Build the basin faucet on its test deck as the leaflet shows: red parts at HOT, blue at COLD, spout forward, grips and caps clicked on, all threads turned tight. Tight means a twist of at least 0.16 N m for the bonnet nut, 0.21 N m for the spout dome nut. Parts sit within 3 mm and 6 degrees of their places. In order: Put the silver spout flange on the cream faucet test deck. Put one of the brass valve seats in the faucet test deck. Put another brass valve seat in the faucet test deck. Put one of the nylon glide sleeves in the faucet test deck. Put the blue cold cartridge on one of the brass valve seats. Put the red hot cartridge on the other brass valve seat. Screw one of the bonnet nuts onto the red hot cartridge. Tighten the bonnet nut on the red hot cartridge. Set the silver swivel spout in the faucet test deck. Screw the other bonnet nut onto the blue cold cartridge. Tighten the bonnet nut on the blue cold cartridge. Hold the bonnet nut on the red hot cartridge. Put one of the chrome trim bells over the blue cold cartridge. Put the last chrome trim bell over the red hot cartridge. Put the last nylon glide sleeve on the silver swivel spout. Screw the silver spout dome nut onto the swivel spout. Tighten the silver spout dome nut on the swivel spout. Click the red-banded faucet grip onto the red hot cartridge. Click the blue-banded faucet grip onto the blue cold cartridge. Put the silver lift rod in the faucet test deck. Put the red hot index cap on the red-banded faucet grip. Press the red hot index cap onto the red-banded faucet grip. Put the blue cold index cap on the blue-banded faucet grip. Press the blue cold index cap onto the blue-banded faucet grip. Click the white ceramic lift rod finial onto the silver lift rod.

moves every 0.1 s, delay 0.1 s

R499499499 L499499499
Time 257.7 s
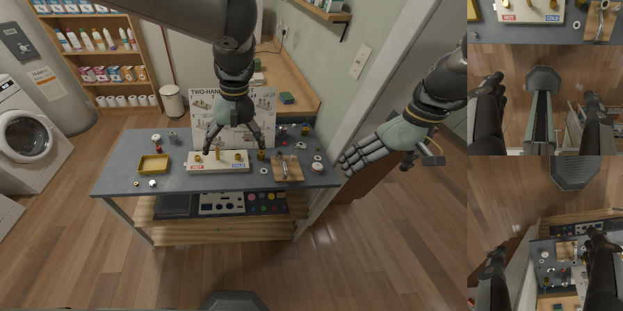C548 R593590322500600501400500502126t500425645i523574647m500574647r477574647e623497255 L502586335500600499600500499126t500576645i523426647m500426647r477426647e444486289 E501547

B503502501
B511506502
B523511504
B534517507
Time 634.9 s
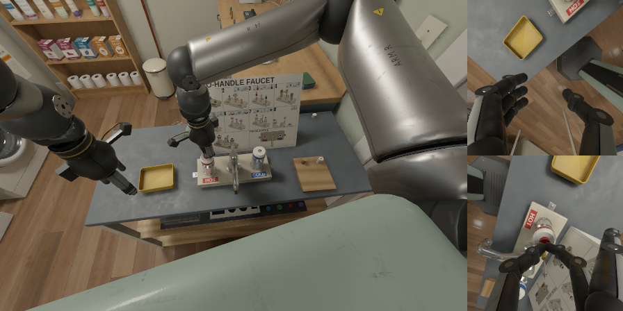C558 R479627334499600503440497580000t500492645i523595636m500506647r477594636e548529335 L434604294500600500580500440057t500538645i523463647m500463647r477464646e378507253 E483557

R501504500
R501505500t500504498
R501506499t500507497i500498501m500490495r500497502
R501500500i500496503m500489496r500495503
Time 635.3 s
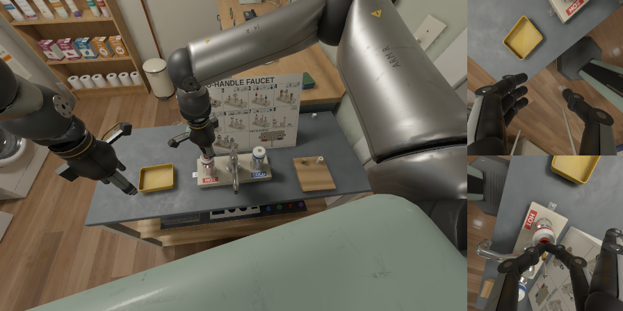C558 R479628334499600503440496580000t500492644i523596635m500506646r477591637e548529336 L434604294500600500580500440057t500538645i523463647m500463647r477464646e378507253 E483557

R501499500t500507498i500495504r500494504
Ri500493504r500494504
Ri500495503r500494503
Ri500498502r500493504
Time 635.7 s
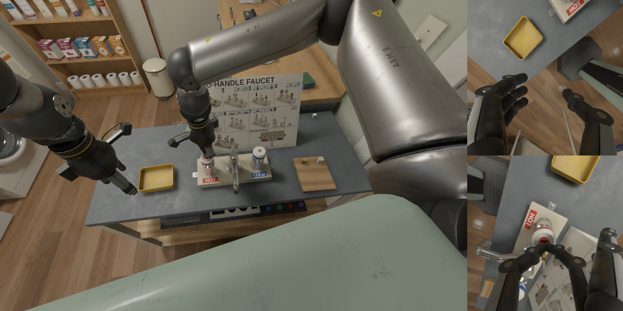C558 R479628334499600503440497580000t500492645i523589640m500505647r477585642e548529335 L434604294500600500580500440057t500538645i523463647m500463647r477464646e378507253 E483557

Rr500494503
hold
R501494499i500501499
R502485499500499500500i500498501
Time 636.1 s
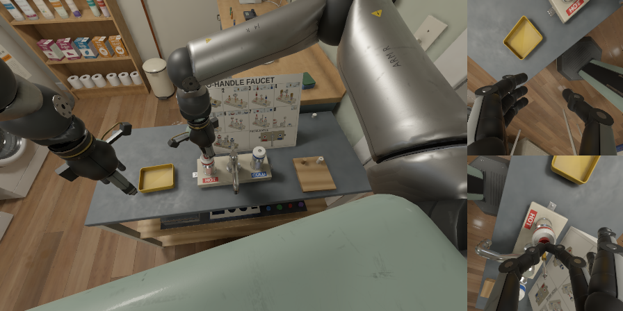C558 R479628334499600503440497580000t500493645i523588640m500505647r477579645e548529335 L434604294500600500580500440057t500538645i523463647m500463647r477464646e378507253 E483557

R505475501500496500500i500497502e505483496
R509467504501492499500i500496502r500499500e507468491
R523469510502485498500e517467490
R538476517502480497500i500499501e531476492
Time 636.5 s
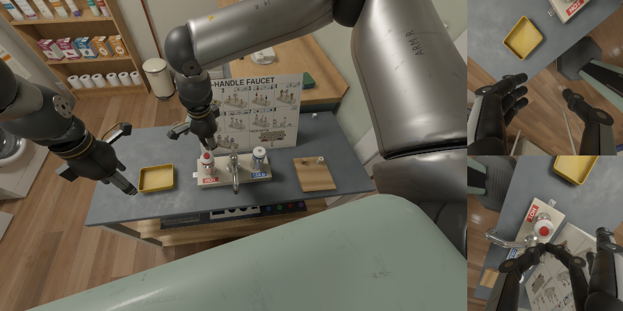C558 R482617335499600505433496574000t500492645i523585642m500505647r477578645e551521333 L434604294500600500580500440057t500538645i523463647m500463647r477464646e378507253 E483557

R548486522503476497500t500502498i500504498m500494496r500505498e541485494
R551494524504474498500t500492500i500511493m500507499r500516492e543492494
R551499524504472498500t500483500i500515488m500518500r500523486e545496493
R552499524505471498500t500482500i500514489m500519500r500516490e546499491
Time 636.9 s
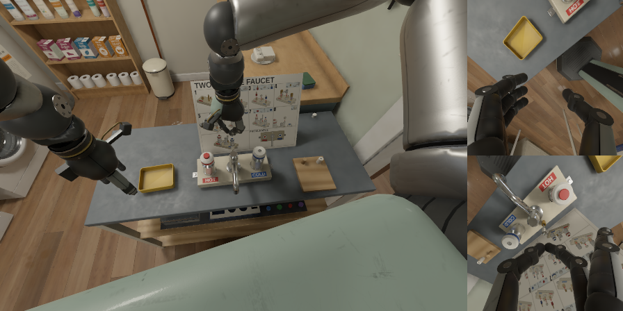C558 R502612345500600510411496545000t500490645i523590639m500508646r477587641e567513330 L434604294500600500580500440057t500538645i523463647m500463647r477464646e378507253 E483557

R551499523505470498500t500487500r500509493e548501488
R551500523505469499500i500507494r500506495e550503484
R551500523506470500500m500502500e552508481
R551499523506471500500e553518480
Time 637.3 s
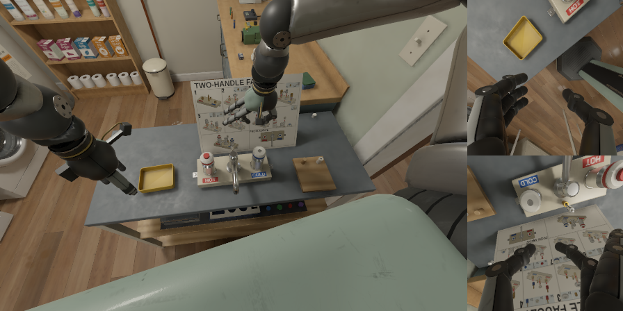C558 R524612356496599516400496501032t500475645i523601631m500524646r477601631e589514324 L434604294500600500580500440057t500538645i523463647m500463647r477464646e378507253 E483557

R551499523505472500500i500501499r500501499e553526478
R551500524505473501500e548529476
R552500525504475501500e543530475
R551499524504478501500i500501499e533524477
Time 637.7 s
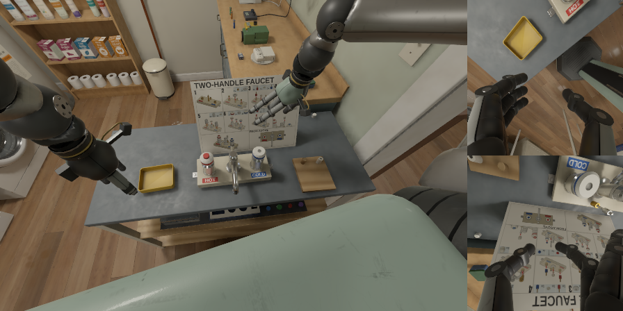C558 R546612367487597520408496461032t500474645i523602630m500524646r477602630e612524314 L434604294500600500580500440057t500538645i523463647m500463647r477464646e377507253 E483557

R551499524503483501500e523516481
R549499524502490500500
R548500525501496500500i500502498
R547500526
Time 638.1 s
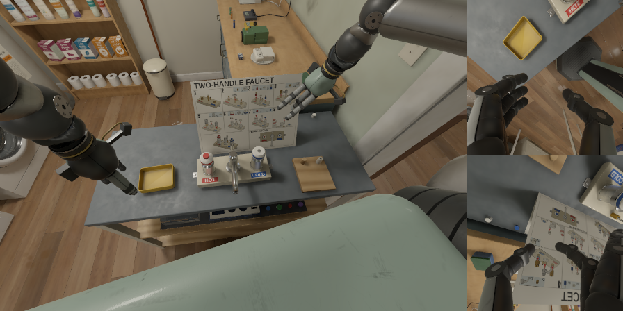C558 R568612378481596520419496442032t500474645i523601631m500524646r477601630e624532305 L434604294500600500580500440057t500538645i523463647m500463647r477464646e377507253 E483557

R547502528
R546503529
R543506533501500499500e487503516
R539509536e480506524
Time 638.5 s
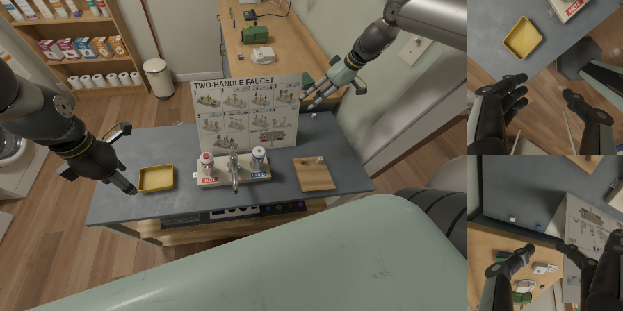C558 R588614391480596520419495442032t500474645i523601631m500524646r477601630e624534305 L434604294500600500580500440057t500538645i523463647m500463647r477464646e377507253 E483557

R529520535
R518531531
R508542521e476524524
R503548510
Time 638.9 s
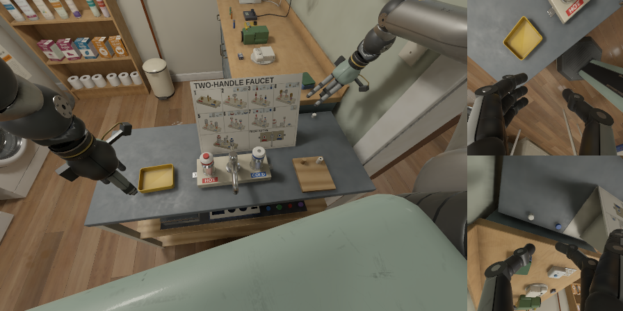C558 R600625405481596520419496441032t500474645i523601631m500524646r477601630e614538316 L433604294500600500580500440057t500538645i523463647m500463647r477464646e377507253 E483557

R502547503
R500541501
R499534499
R498527499
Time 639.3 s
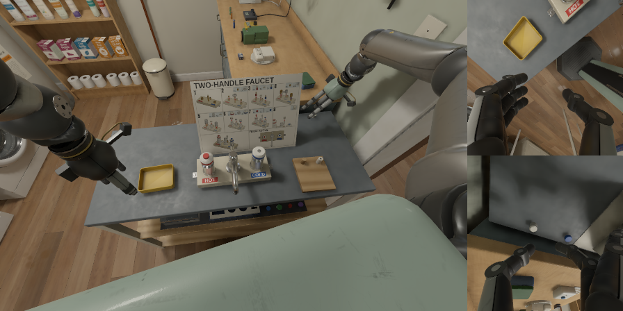C558 R600644408481596520419496442032t500474645i523601631m500524646r477601630e609548321 L434604294500600500580500440057t500538645i523463647m500463647r477464646e377507252 E483557

R498519499
R499512498
R500506498
hold
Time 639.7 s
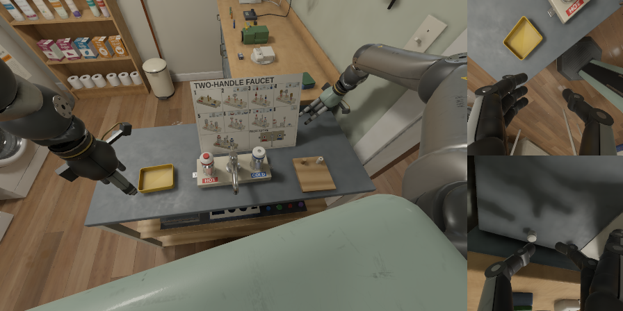C558 R600652408481596520419496442032t500474645i523601631m500524646r477601630e607553322 L434604294500600500580500440057t500538645i523463647m500463647r477464646e377507252 E483557

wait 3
R499498498
R498497498
hold
hold
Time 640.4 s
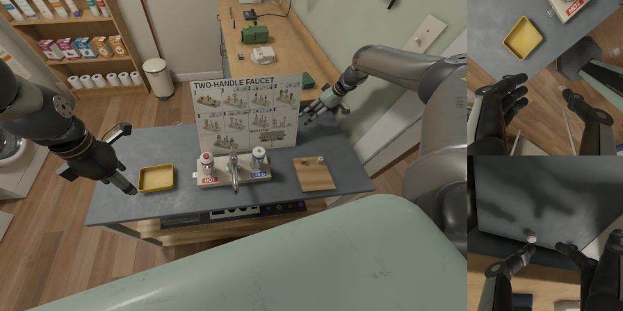C558 R600652408481596520419496442032t500474645i523601631m500524646r477601630e607554322 L434604294500600500580500440057t500538645i523463647m500463647r477464646e377507252 E483557

hold
R491499499500502500500
R483500500500503500500
R476501501500503500500
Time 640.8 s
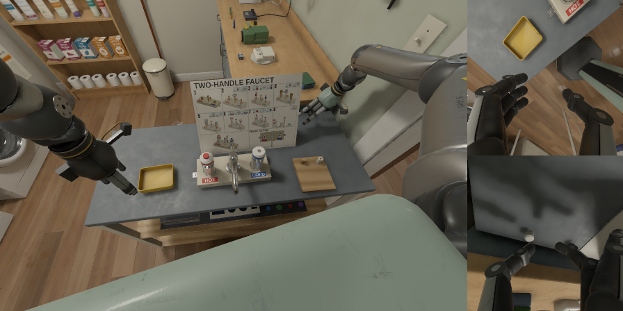C558 R597652408481596521418496443032t500474645i523601631m500524646r477601630e607554322 L434604294500600500580500440057t500538645i523463647m500463647r477464646e377507253 E483557

R472502502500504500500
R471502502500504499500
R471502501500504500500
R473502501500504500500
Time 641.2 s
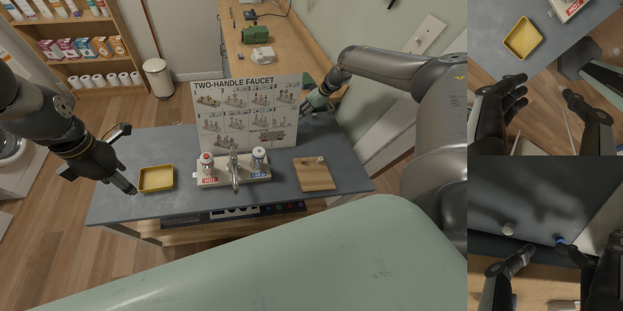C558 R586654409483596522415497448032t500474645i523601631m500524646r477601630e605554324 L434604294500600500580500440057t500538645i523463647m500463647r477464646e377507252 E483557

R475501501500504500500
R480500501500504500500
R488500500500503500500
R494499499
